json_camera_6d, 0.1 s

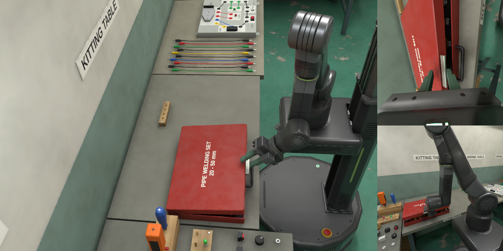R 216 133 1364, -63 46 62, 77 51 40, 32. Base. Camera 1191, -9 -69 -72
{"arm": {"position": [0.216, 0.133, 1.364], "rotation": [0.130, -0.727, 0.674, 0.766, 0.506, 0.397], "gripper": 0.032}, "base": [0.000, 0.000, 0.000]}

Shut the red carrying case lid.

{"arm": {"position": [0.218, 0.144, 1.376], "rotation": [0.132, -0.727, 0.673, 0.757, 0.513, 0.406], "gripper": 0.032}, "base": [0.000, 0.000, 0.000]}
